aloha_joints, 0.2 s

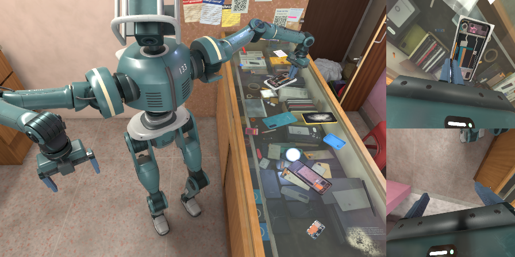R joints 31 106 -11 126 -66 98 -148, 285 -387 261, 0 0 -100, 0 100 0, 110. L joints 80 110 -109 45 115 -81 22, 48 774 59, -1 -14 -99, -100 -2 1, 5. Torso joints 462. Base. Camera 813 -290 882, -61 34 -72, 50 86 -2
[1.404, 1.922, -1.900, 0.793, 2.009, -1.408, 0.387, 0.04, 0.541, 1.850, -0.188, 2.200, -1.156, 1.716, -2.584, 1.00, 0.462, 0.000, 0.000, 0.000]

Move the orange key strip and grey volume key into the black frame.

[1.430, 1.891, -1.945, 0.702, 2.035, -1.428, 0.352, 0.05, 0.539, 1.850, -0.187, 2.200, -1.157, 1.717, -2.583, 1.00, 0.462, 0.000, 0.000, 0.000]
